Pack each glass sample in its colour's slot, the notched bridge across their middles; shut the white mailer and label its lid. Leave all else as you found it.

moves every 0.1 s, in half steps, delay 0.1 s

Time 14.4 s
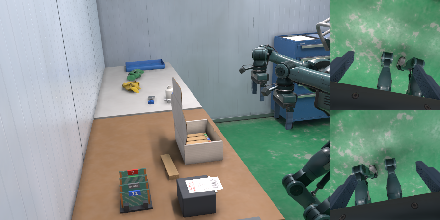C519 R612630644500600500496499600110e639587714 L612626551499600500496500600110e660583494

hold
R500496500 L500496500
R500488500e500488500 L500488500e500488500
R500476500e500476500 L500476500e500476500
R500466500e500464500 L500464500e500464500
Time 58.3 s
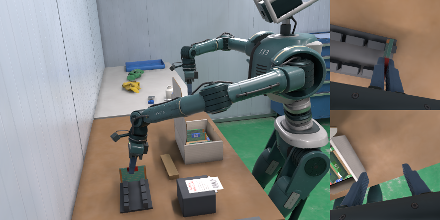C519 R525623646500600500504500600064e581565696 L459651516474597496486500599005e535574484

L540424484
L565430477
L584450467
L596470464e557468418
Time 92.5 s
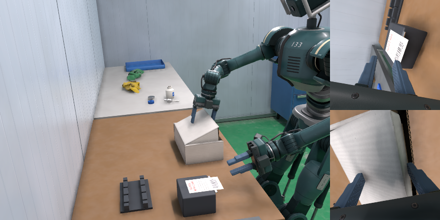C519 R534641593476597497596524514084e569595666 L546635485405527486527596504030e646572461

R516504504505496472500 L488540501498500514500
R516506504505498472504 L482552500496500518500
R516512504505498476500 L474546499496502516500
R514516502502500480500 L466530498499502510500
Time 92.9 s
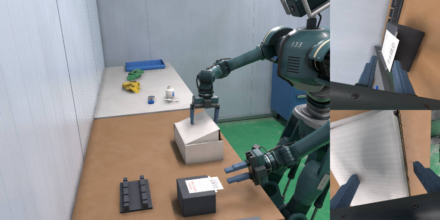C519 R537642594493600499598507517100e568595664 L543644485402517486517599502030e639577463

R510520501501500488500 L460514496500500504500e460512514
R508522501 L458508495500498502470
R506522501 L470504497
R504522500 L488502499
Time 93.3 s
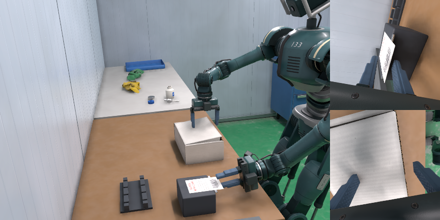C519 R538645594499600500599501517100e568596663 L534647484402513486513599502023e630582466

R502520500
R502516500e500500500
R502512500
R502510500500500496500
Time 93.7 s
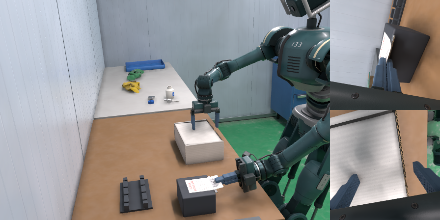C519 R539647594498600500599502517100e569597663 L534647484402513486513599502000e629582466

hold
hold
R502488500 L502482500
R498466500500500496460 L504462502
R479438492500500498460 L505446511
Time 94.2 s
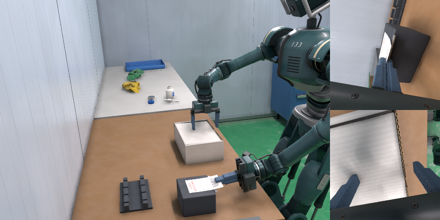C519 R539647594499600500599501517100e569596663 L534646484402513486513599502000e629581466

R458426483500500498460 L502438522500498500500
R436428475500500498460 L495432546
R427440472500498500460 L492432572500496500500e490480499
R434452475500498502460 L496452596e459494512
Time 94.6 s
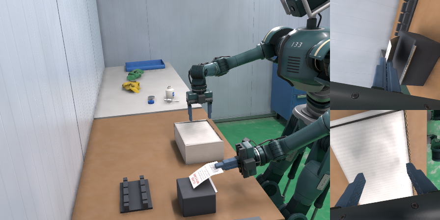C519 R531633591501600500599499516072e565589656 L534633489402514485514599502000e634577464

R452466483500500502460 L498480610e437512523
R475484491500500500460 L500498615e430528533
R490494497500500500460 L501500617e423530542
R498500500500500502464 L501500617e420534552
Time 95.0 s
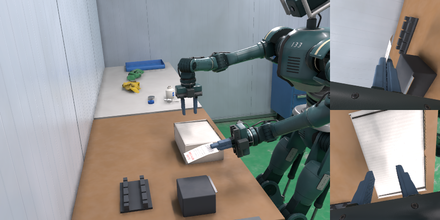C519 R520626587501600500599499517036e563582647 L534627511402514484514599502000e623578468

L501500617e421536560
L501502617e424538566
L501500617e427540577
L501500617e433540583
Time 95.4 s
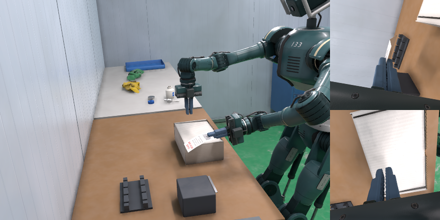C519 R520626587500600500599500517000e563582647 L534627535402514483514599502000e607585480

L501500617e438538592
L501500617e445536597
L502500615e455536600
L501500617e463534603
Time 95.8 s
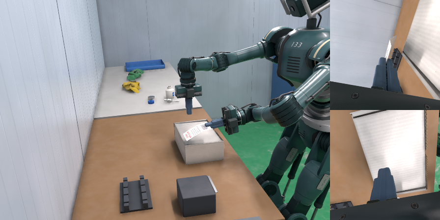C519 R520626587500600500599500517000e563582647 L535627560402514483514599502000e593594499

L502504611e471530601
L506520589500500498500e485528583
L512540560501500494500
L515554530503502490500
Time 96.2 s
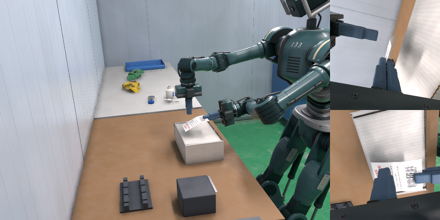C519 R520626587500600500599500517000e563582647 L536629582403515483515599502000e587600519

L515554512503502490500
L510534501
L504512500500500498500
L500502500
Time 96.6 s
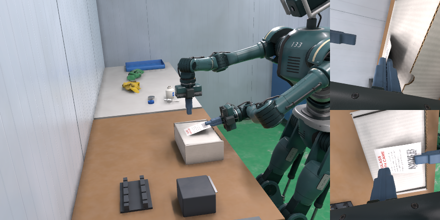C519 R520626587500600500599500517000e563582647 L538639586403520484520598504000e589606523

hold
hold
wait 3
R498500500
hold
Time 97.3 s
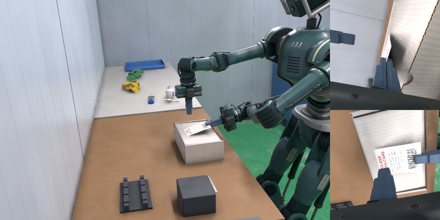C519 R520626587500600500599500517000e563582648 L538639586404521484520598504000e589606523

hold
hold
R500516496
R499536492
R499560488
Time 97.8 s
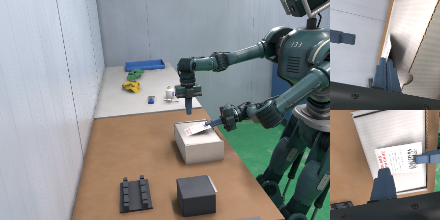C519 R520627587500600500599500517000e563582647 L538639586404521484520598504000e589606523

R499572488
R499566490e507522489
R498552496
R500536498
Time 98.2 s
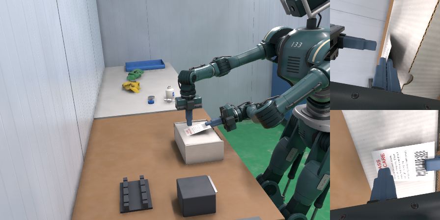C519 R520640585500600500599500517000e565587644 L538639586404521484520598504000e589606523

R500528500
R498520500
R500518500 L500500500500500500514
R500512500
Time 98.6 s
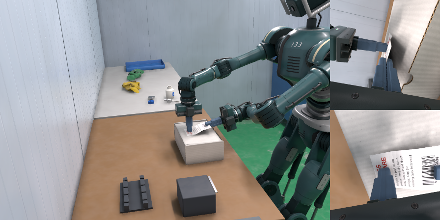C519 R520646584500600500599500517000e566590644 L538639586404521484520598504000e589606523

hold
R500508500
hold
hold
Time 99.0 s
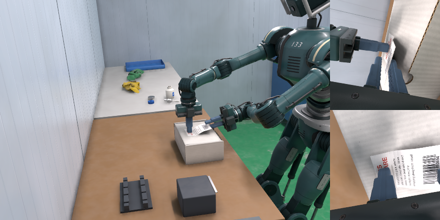C519 R520647584499600500598501517000e566590643 L538639586404521484520598503014e590606523

L502500500
L518496504
L536490506
L546482505500500498500
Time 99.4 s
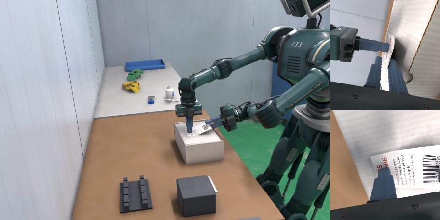C519 R520647584499600500598500517000e566590643 L540638586404521484520598504014e590606523

R500506500 L548476499501500494540e496494496
R500502500 L552458486501500488540
R502498500 L555444476502500482540
R510488501 L547448475502500484532
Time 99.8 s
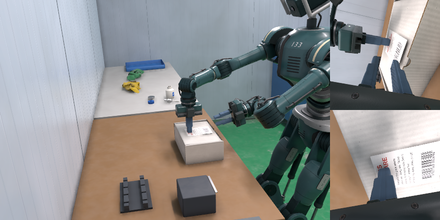C519 R520647584499600500598500517000e566590643 L550633586404525484525597504028e589605522

R520480504 L534460482501500488500e520522478
R537488508 L519478490501498494500e526532487
R551504510 Le515520496
R540516506
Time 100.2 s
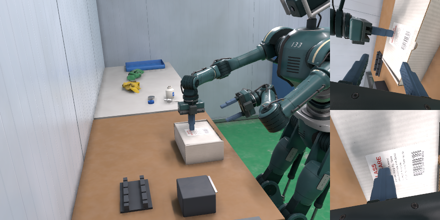C519 R524644585499600500599501517000e566591648 L558624582407534485534594505060e592607517

R516522504500502498500 L498500502500500500500
R500516500
hold
R500508500
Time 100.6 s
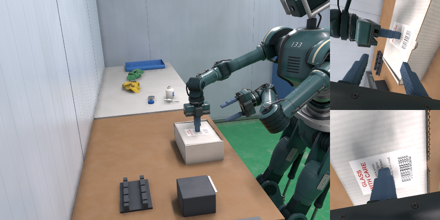C519 R529647586500600500599500516000e567594651 L558624582407534484534594505060e593608517

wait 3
R500506500
R500504500
R500502500
R500496500
R508488501
R520480502
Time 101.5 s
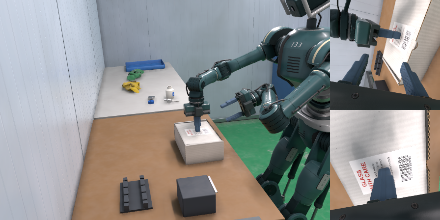C519 R529647586500600500599500516000e567594651 L558624582407534484534594505060e593608517

R540488506
R551504510e505510531
R537518508
R514520503
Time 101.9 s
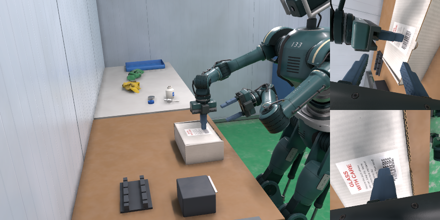C519 R537646587500600500599500516000e567595655 L558624582407534484534594505060e592608517

R502516500
R500510498
hold
hold
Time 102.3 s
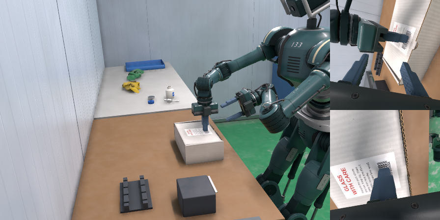C519 R538648588500600500599500516000e568596656 L558624582407534484534594505060e592608517

hold
hold
R500506498
R500504498
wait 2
R500480500
R502454504500498500540
R501430528500498500540
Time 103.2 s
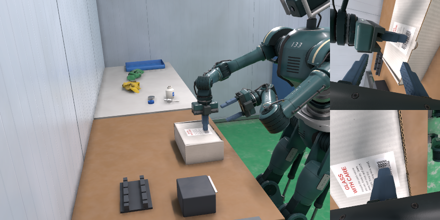C519 R538645588500600500599500516000e567596656 L558624582407534484534594505060e592608517

R502422559500500500540
R503424583500500500540 L500500500
R504434591500500500540e507470579
R504450577500500498540e509472567
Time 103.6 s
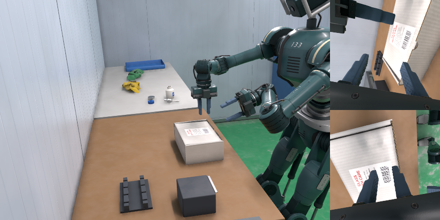C519 R539629600500600500599500517032e567590666 L558624582407534484534594505060e592608517

R502464557500500498534e507472549
R503482530e503480526
hold
hold
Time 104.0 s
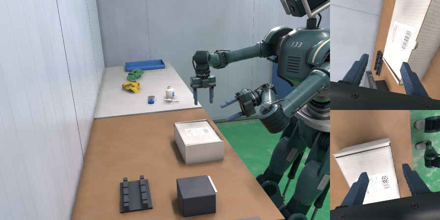C519 R539623611500600500599500517068e568585677 L558624582407534484534594505060e593608517

hold
hold
hold
hold
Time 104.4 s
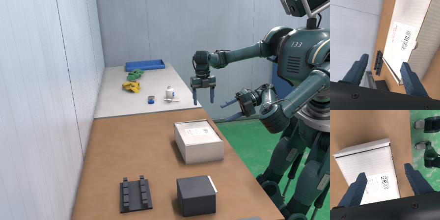C519 R539623610500600500599500517070e568585677 L558624582407534484534594505060e593608517

hold
hold
hold
hold
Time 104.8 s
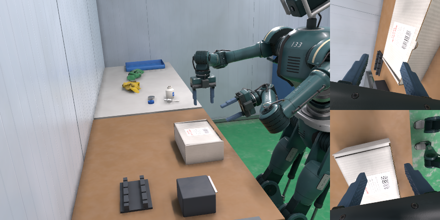C519 R539623610500600500599500517070e568585677 L558624582407534484534594505060e593608517

done
